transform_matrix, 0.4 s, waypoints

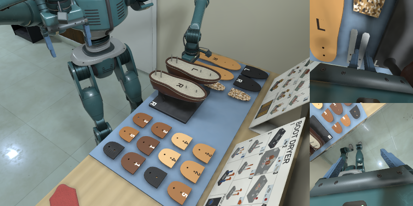R 329 -226 389, 0 0 -100, 0 -100 0, 110. L 329 327 46, 1 1 -100, 35 -94 0, 17. Base. Camera 1035 -387 786, -59 41 -70, 57 82 0
right matrix: 1.000 0.000 0.000 0.329 0.000 -1.000 0.001 -0.226 0.000 -0.001 -1.000 0.389; gripper: 0.110
left matrix: 0.937 0.349 0.008 0.329 0.348 -0.937 0.007 0.327 0.010 -0.004 -1.000 0.046; gripper: 0.017
base: 0.000 0.000 0.000

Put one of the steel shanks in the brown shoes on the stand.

right matrix: 1.000 -0.001 0.000 0.329 -0.001 -1.000 0.001 -0.226 0.000 -0.001 -1.000 0.389
left matrix: 0.938 0.348 0.007 0.329 0.348 -0.938 0.008 0.324 0.009 -0.005 -1.000 0.174; gripper: 0.013
